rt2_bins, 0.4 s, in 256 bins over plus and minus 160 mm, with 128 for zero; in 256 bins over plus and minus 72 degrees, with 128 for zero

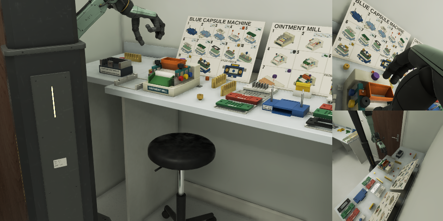R 69 -479 224, -1 -26 -97, 0 -97 26, 60, tips 20 17 148, 31 96 150, 9 96 150, -13 48 80. Base. Camera -1495 245 533, 83 -43 -35, -46 -89 -1

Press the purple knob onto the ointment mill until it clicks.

0 128 129 128 128 128 128 121 128 128 128 128 128 128 128 128 128 128 128 128 128 128 128
